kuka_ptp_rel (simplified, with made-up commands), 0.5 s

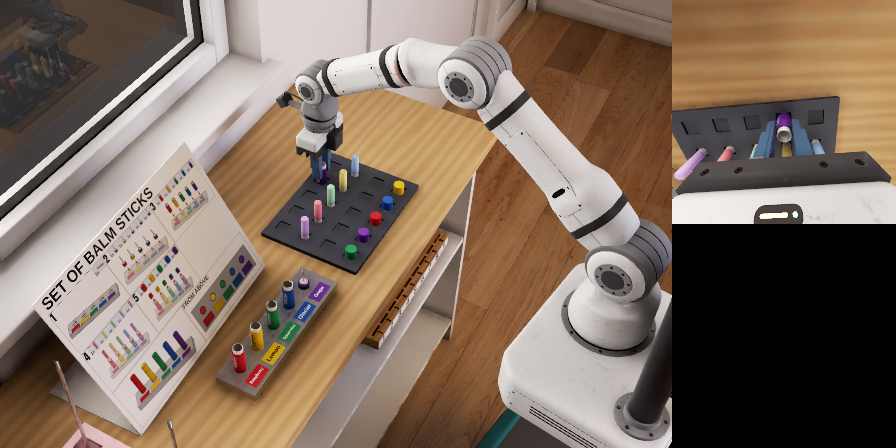R joints -1 49 74 0 57 -8, 715 12 843, -1 0 -100, 16 -99 0, 22. Torso joints 437. Camera -202 1101 2148, 44 -54 -72, -78 -63 0

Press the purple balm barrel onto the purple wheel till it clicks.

PTP_REL {A1 -0.29, A2 -1.86, A3 0.09, A4 0.00, A5 1.75, A6 0.28}
GRIP(0.0)
